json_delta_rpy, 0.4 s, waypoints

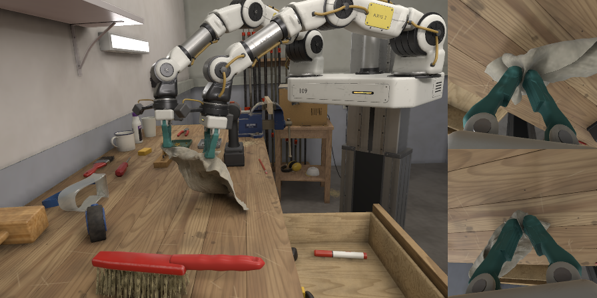R 609 -239 1034, 12 11 -99, -65 -74 -16, 2. L 597 -71 1034, 17 -7 -98, -37 -93 1, 2. Camera 1056 519 1238, -63 -73 -25, -75 66 -5

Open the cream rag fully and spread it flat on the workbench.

{"right": {"position": {"x": 31.5, "y": 12.8, "z": 47.3}, "rotation": {"roll": -10.8, "pitch": -5.0, "yaw": 29.5}}, "left": {"position": {"x": 21.5, "y": 15.6, "z": 47.5}, "rotation": {"roll": -0.8, "pitch": -4.0, "yaw": -0.9}, "grip": 0.00}}
